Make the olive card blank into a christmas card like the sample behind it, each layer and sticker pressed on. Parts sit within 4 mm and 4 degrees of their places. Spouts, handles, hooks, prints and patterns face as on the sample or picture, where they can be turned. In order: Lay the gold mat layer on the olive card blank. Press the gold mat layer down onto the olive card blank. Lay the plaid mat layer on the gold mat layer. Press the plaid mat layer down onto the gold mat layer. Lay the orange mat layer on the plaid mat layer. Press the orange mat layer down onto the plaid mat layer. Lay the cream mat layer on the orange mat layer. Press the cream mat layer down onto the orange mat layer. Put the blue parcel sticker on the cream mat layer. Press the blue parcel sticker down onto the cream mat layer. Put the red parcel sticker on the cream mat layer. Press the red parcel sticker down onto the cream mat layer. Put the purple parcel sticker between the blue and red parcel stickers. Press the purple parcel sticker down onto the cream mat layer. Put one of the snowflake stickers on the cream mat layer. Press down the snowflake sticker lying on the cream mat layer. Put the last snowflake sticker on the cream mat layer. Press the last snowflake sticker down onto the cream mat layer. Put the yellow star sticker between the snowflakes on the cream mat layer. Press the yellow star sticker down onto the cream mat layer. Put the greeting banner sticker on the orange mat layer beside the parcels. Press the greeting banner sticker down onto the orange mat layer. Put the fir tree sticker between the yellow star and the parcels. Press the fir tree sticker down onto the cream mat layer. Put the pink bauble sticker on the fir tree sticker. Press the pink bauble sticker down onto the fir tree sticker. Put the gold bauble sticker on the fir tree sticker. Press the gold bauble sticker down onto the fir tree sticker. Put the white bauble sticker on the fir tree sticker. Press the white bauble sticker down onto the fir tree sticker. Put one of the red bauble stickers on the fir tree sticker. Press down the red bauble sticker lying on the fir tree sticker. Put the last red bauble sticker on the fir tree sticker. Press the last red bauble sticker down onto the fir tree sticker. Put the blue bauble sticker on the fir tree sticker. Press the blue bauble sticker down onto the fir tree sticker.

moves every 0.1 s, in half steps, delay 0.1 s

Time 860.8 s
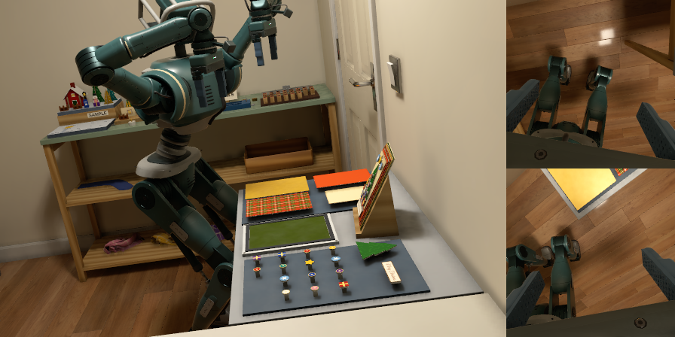C517 R463567627500600499460499408110e391532620 L504555703501600500461500408110e512514777

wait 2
B500497501
B500494502
B500491503
B500488503
B499485504
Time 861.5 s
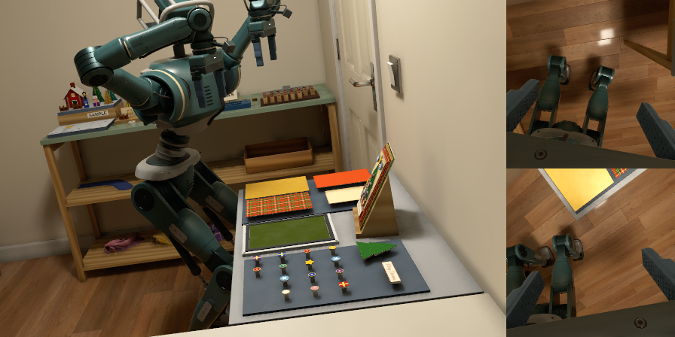C517 R462567625500600499461499408110e391531618 L504555701501600500462500408110e511514775

B499483505
B499481506
B500478507
B500475508
B500472508
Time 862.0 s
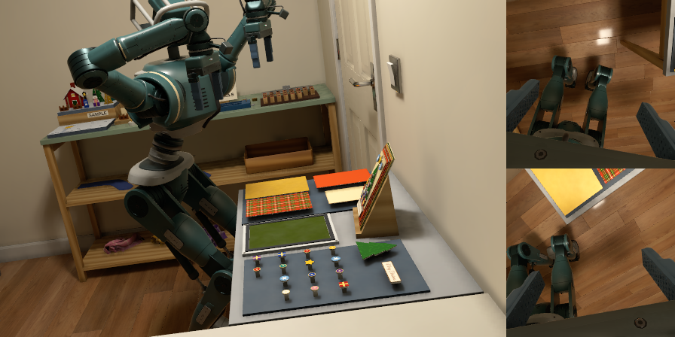C517 R461567617500600499463499407110e389531609 L500555694501600500463500407110e507514768

B499471508
B499469509
B499467510
B499465511
B499464511
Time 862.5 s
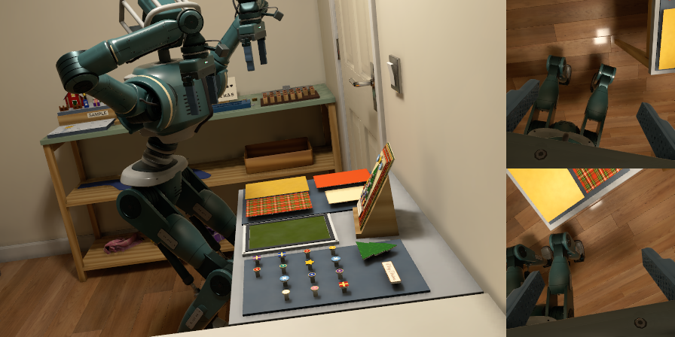C517 R458567603500600499466499406110e387531594 L495555681501600500467500406110e499514757

B500462511
B500461512
B499460512
B499460512
B499459512
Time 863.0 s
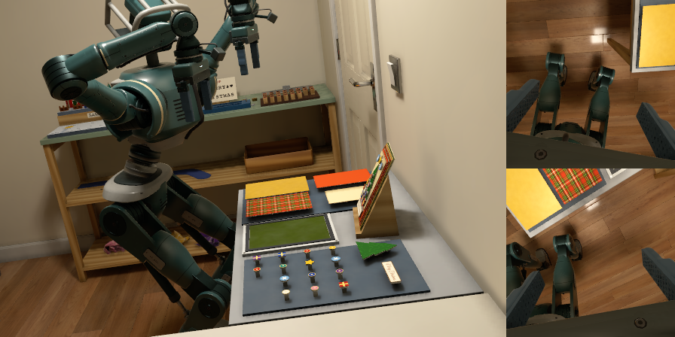C517 R456567584500600499470499404110e385531570 L489555664501600500471500404110e489514738

B499458513
B499458513
B499459512
B500459512
B500459512
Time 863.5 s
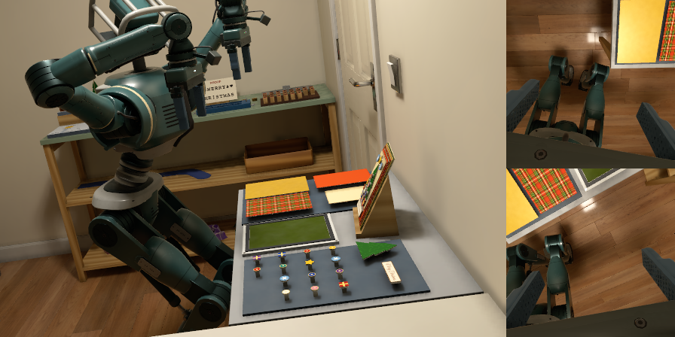C517 R454567566500600499475499403110e385531548 L484555647501600500475500403110e481514721

B499460512
B499461512
B499463511
B499464511
B499465510
